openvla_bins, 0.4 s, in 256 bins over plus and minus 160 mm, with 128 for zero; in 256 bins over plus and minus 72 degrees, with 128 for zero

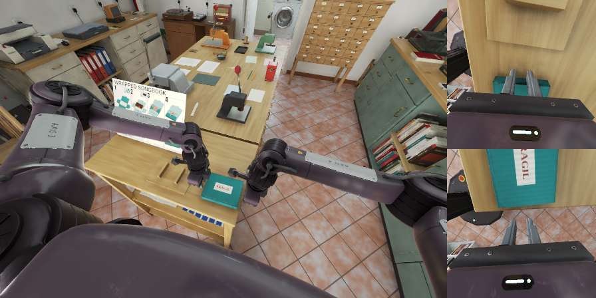R 99 189 632, -7 56 83, 30 -78 55, 20. L -96 149 699, 2 63 78, 30 -75 59, 20. Base. Head 20 52. Camera 670, 0 -62 -79

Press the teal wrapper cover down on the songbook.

120 132 152 122 132 125 45 130 129 129 128 128 128 47 128 128 128 128 128
